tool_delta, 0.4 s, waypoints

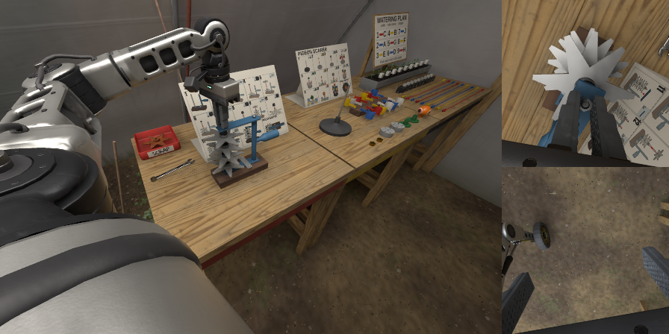R 489 211 -368, 0 100 0, 74 0 -68, 110. L -83 278 488, 0 100 0, -72 0 70, 12. Base. Head 42 43. Camera 1302, 0 68 73, 100 0 0

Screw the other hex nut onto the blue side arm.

R500500500 L500500500500500502510 B500500500 E500500
